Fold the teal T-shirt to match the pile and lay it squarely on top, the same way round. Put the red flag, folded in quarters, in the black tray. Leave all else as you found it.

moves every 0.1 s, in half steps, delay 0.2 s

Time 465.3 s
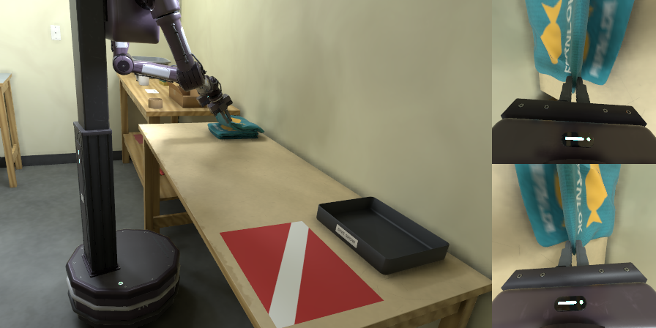C521 R489613689548584527575445536008e453546586 L472613724550584519424554464007e359552684

R482512492502500498500 L482512490
R484510492 L484510492500500498500
R486508492500500498500 L486508494
R492504494 L490504496
hold
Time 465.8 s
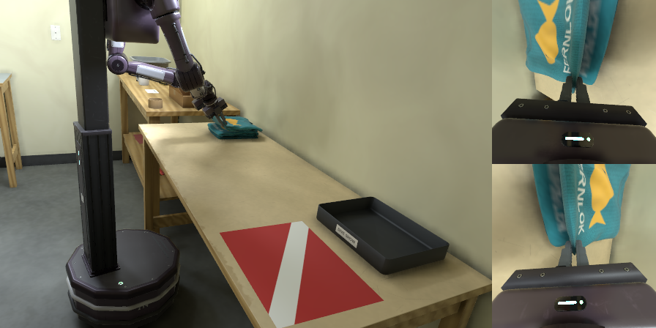C521 R484617687549583528575444536008e452547585 L467617722552583520425556464007e354552683

hold
L500498498
hold
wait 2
R496500496 L496500498502500498500
R492502496502500498500 L492502496
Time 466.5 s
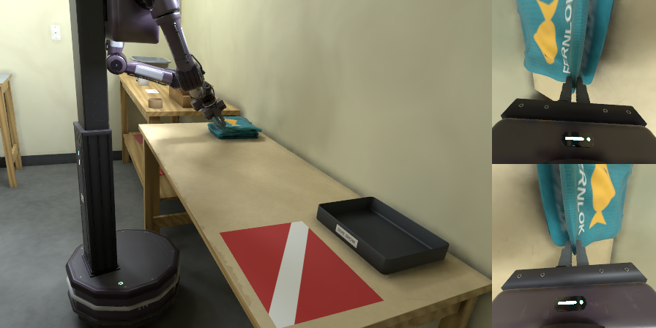C521 R484618686549582528574444536008e453547585 L467617721552583520425556464007e354552683

R488504496 L490504494502500498500
R488504496 L490506494502500496500
R488504496500500498500 L490506494
R492502496 L492504494
R496500498
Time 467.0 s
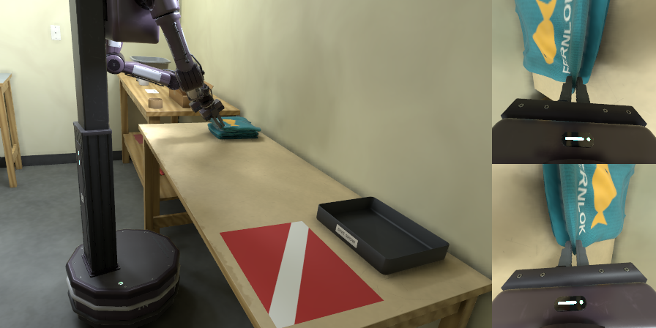C521 R481619685550582528574442536008e452547585 L464619720554581521426558465007e351551682

hold
hold
hold
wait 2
R498498498502500498528 L498498498500498498528
hold
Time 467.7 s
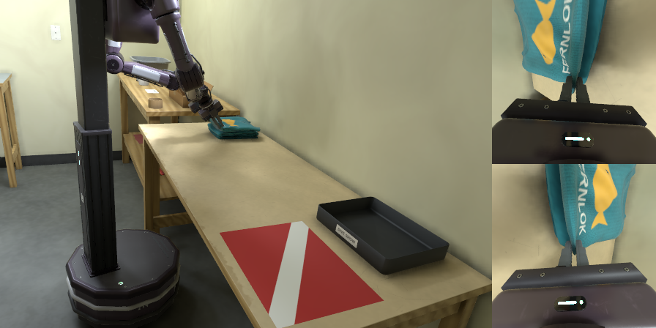C521 R481619685550582528573442535008e452547585 L464619720554581521426558465007e351551682

R500498498500500500500 L498498498502500500500
hold
hold
R498500498
hold
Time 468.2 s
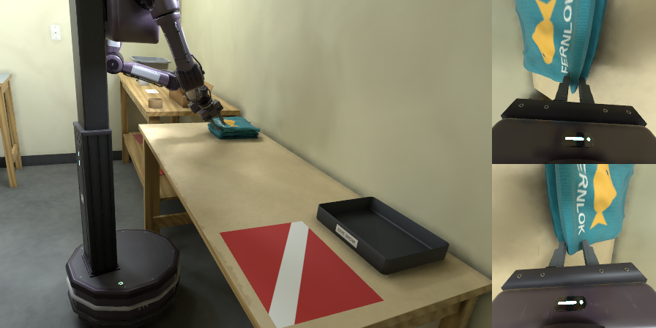C521 R481619685551581529573442535036e452547585 L464619720554581522427559465025e350551682

hold
R498498498
R494498496 L496498496
R492498494 L492498494
R488498492 L488498494
R486496492 L484496492
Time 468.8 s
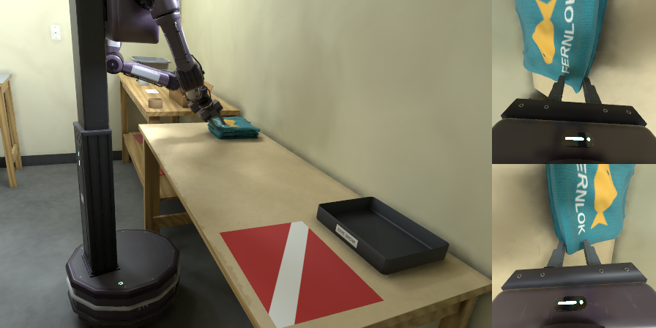C521 R480619685551581529573442535036e452547584 L464619720554581522427559465035e350551682

R484496492 L482496492
R482496490 L482494490
R480494488500502500500 L480492490
R478492488 L478492488498500500500
R478490488 L478490488
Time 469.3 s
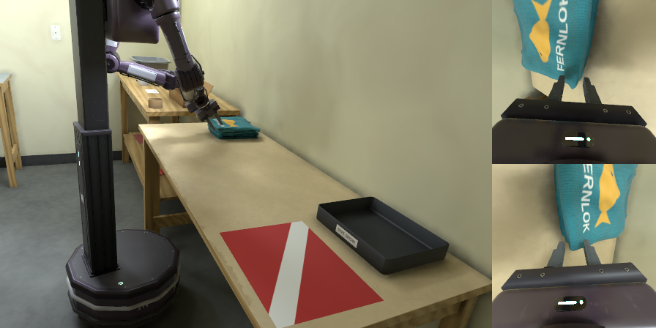C521 R476619683551581529573442535036e453547583 L459618718554581522427559465035e345550681

R476486488 L476488488
R472480487500500502500 L472482485500500502500
R470474485498500504500 L470474485498500506500e476494488
R468464483498500506500 L468464483498500506500e476494486
R470456483498500506500 L470456483498500506500e476492488
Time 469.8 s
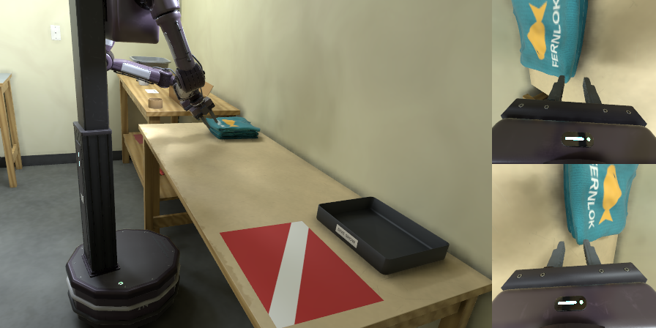C521 R469615680550582528574443535036e454546580 L452615715553582521426557465035e338548678

R476452486498500506500 L474450486498500506500
R480450490496500506500 L480450490498500506500
R486450492496500508500 L486452494496500508500
R490452496496500510500 L492452494494500512500
R492452496494500512500 L494452494494500512500
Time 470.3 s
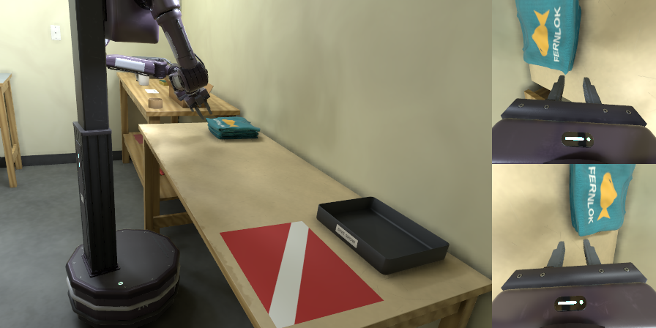C521 R462602676545586526577448537036e457545577 L446602711548585519423552463035e333547675

R492454496494500510500 L494454494496500510500
R494458494496500508500 L492458496496500510500
R494460496498500508500 L494462498496500508500
R496468496498500506500 L498466496498500506500
R498476498498502504500 L498474498498500504500
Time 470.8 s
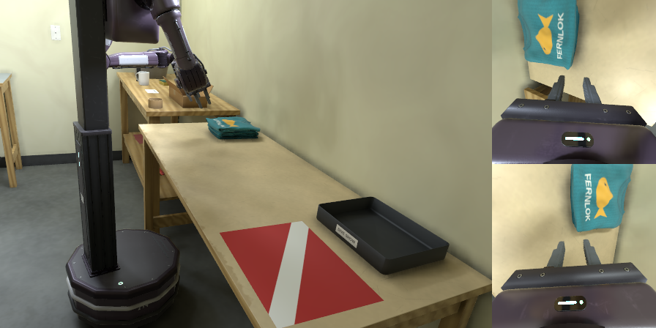C521 R461591676537590522582457539036e455546577 L444591710540590515419543461035e339549668

hold
L498498498500500502500
hold
R498498498
B500499498
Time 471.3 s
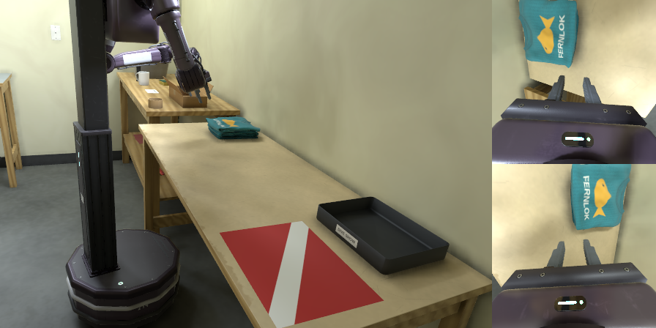C521 R460586676534592521583460539036e454546577 L444586710537592513417539460035e345550662

L500498498 B500493491
B500482479
B500471465
B499461453
B498453444
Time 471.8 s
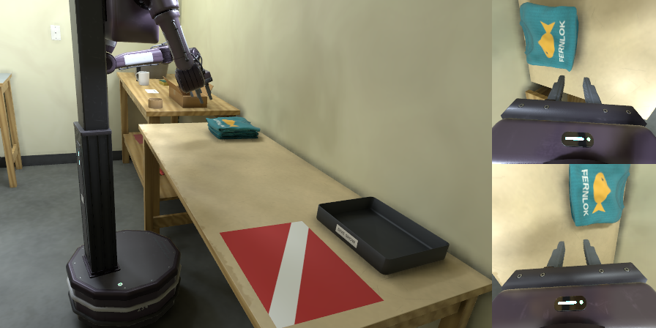C521 R463586671535592519584460536036e455546572 L448586706538592512416539463035e349550661

B498447437
B497443431
B497441428
B497441428
B497444432
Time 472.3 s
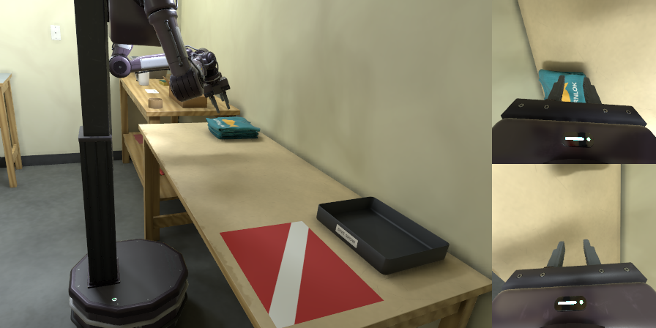C521 R489586620538592510591460514036e455546522 L483586658539592503409539485035e377550637

B497449437
B498455444
B499462454
B500472466
B500483479
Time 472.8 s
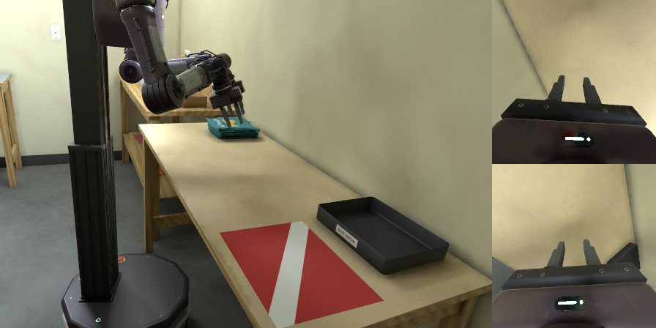C521 R499586571540592502592461493036e446546489 L502585609539592494408539506035e392550617

B500493491
B504495492
B512489482
B520480468
B528472455
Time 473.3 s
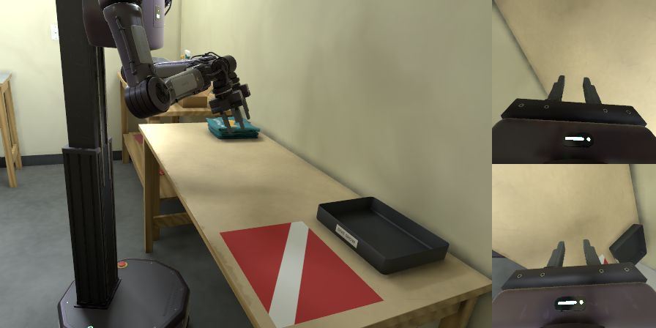C521 R501585554540592498590460485036e442546474 L506585592538592490409539514035e401550606

B534465445
B538459437
B541455431
B542454428
B542454427
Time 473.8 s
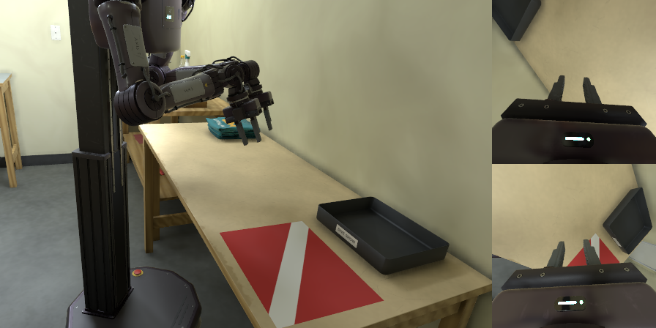C521 R515586519539592491587461469036e441546453 L528586555536592484413539530035e424550591

B540455429
B538458435
B534464443
B529470451
B522477462
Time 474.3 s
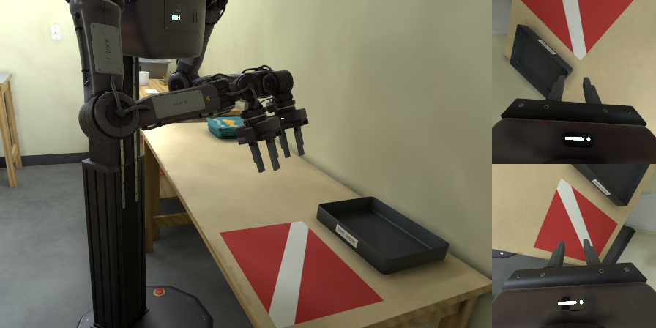C521 R523586462535592481575461447036e435546418 L545586494530592475424539552035e454550556

B515485476
B506494490
hold
hold
hold
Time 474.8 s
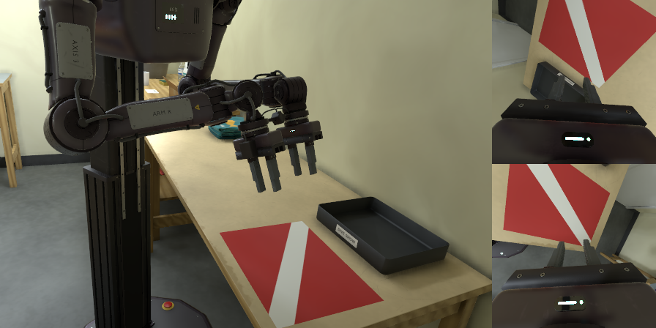C521 R521586436532592477568461438036e429546403 L546586464527592472431539561035e464550538

hold
hold
hold
hold
hold
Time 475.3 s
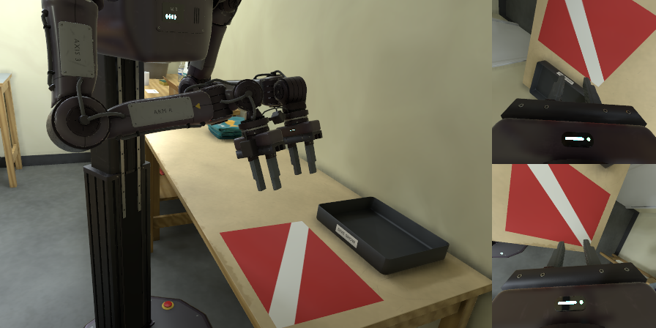C521 R521586437532592477568460438036e428546404 L547586466527592471431539561035e465550538

hold
R494514496502504502514 L510514492504504502514
R490532488506510506500 L524530480508510504500
R490542484510512508500 L532540475510512506500
R488546484510514508500 L534546475510514506500
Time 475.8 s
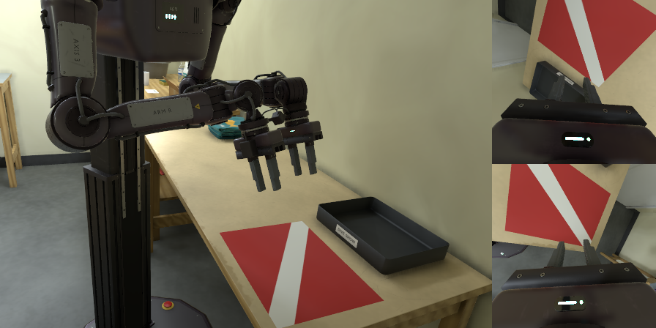C521 R520588436530592477567462436036e427547407 L548588465525593473432537564035e468551535

R484548486510516508500 L534550475512516506500
R484550484512518508500 L533550473514518506500
R486552484514520510500 L532550475514518508500
R486552486514520512500 L530550477516520508500
R486548488514520512500 L526548476516520508500
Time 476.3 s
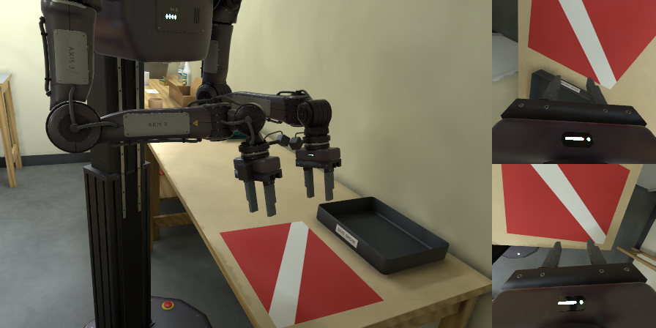C521 R518600432520596483560474425050e421551417 L558600458516597480440526576049e482553527

R486546488514522512500 L524546478516520508500
R486540490514522512500 L520540482516520508500
R488536494512518510500 L516534484514518508500
R490530496510516508500 L512528488512516506500
R492522496508514506500 L508520492510512504500
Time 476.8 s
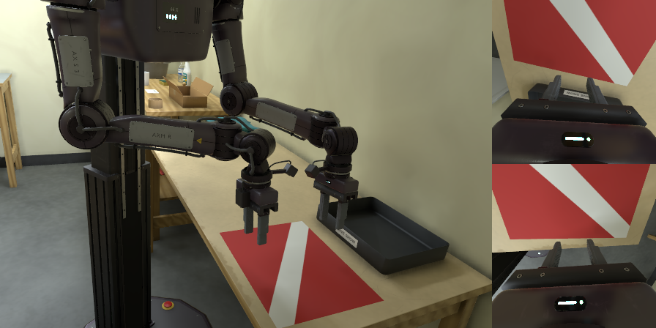C521 R514615428505600495544494410050e423552433 L566615451503600495456506589049e503548515

R496510498 L502510496504506502500
L498500498500502500500
R498498500500500500500
hold
R498500500 L498500500
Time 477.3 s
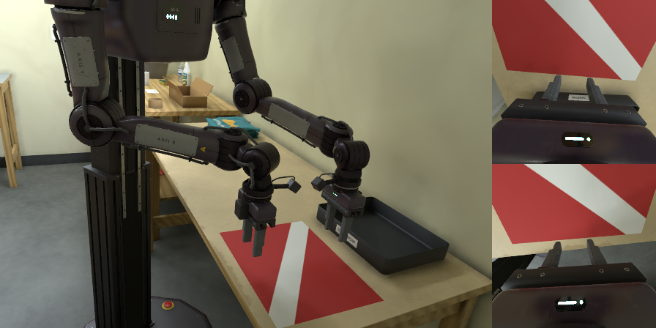C521 R513619428501600500537500407050e425552436 L568619449500600500463500593049e508546512

R498508500 L500508500
R498518500 L500518502
R498528500 L498528502
R496538500 L498536500
R496542500 L498540500
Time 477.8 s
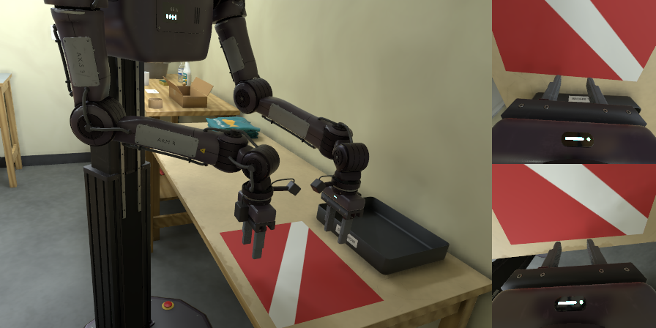C521 R513621427500600500537500407050e425552437 L568622449500600500463500593049e509545512

R498540500500500500500 L498540500
R498530500 L496532500
R498520500500500500500 L496520500
R496510500 L498508500
hold
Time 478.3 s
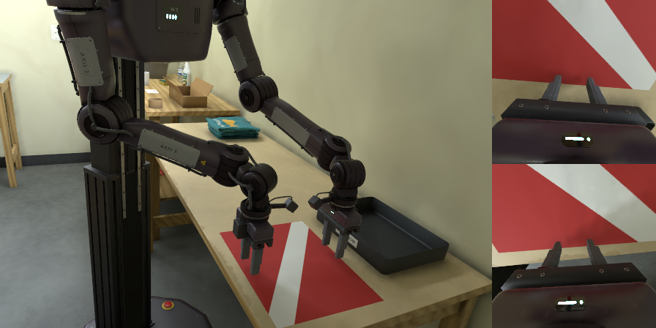C521 R513632427500600500537500407050e428552440 L568632449500600500463500593049e512543510

R496500500
hold
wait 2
R500498500
R500498498
hold
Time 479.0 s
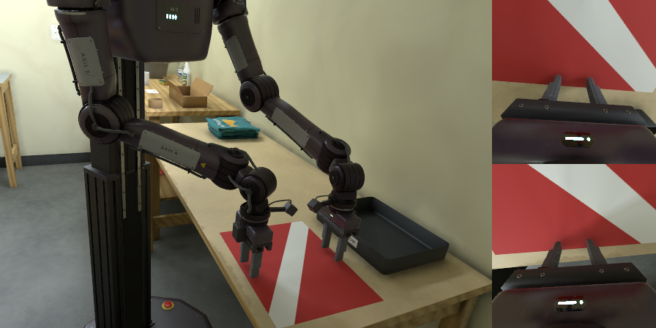C521 R513634427500600500537500407050e428552440 L568634449500600500463500593049e513543510

hold
hold
R498500500 L496500500
R498502500
R498504500 L498500500
R498504502 L498502502
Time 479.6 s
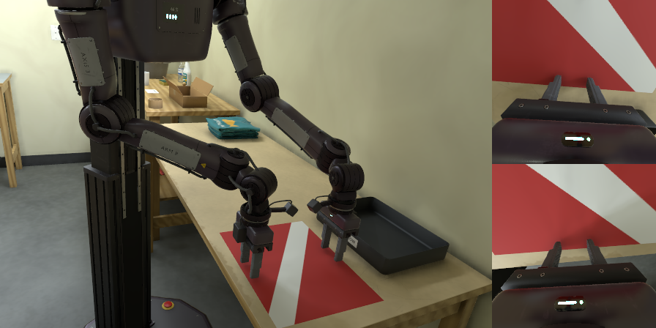C521 R513634427500600500537500407050e429552440 L568634449500600500463500593049e513543510

R498504502 L498504502
R498504500 L498504502
R498504500 L498502500
R498504500 L496502500
R498506500
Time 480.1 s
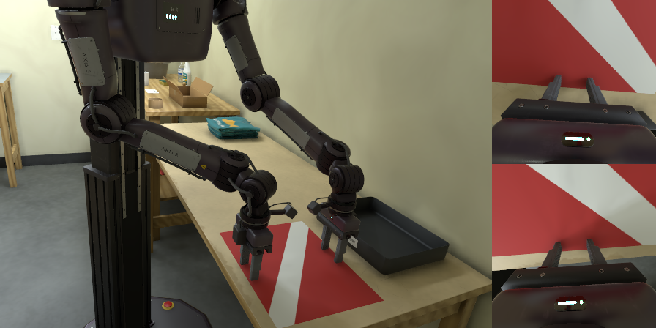C521 R513635427500600500537500407050e429552440 L568635449500600500462500593049e513543509

L498502500
R498504500 L498504500
hold
L498504500
hold
R498504500500500500494 L498504500500500500494
hold
L498502500
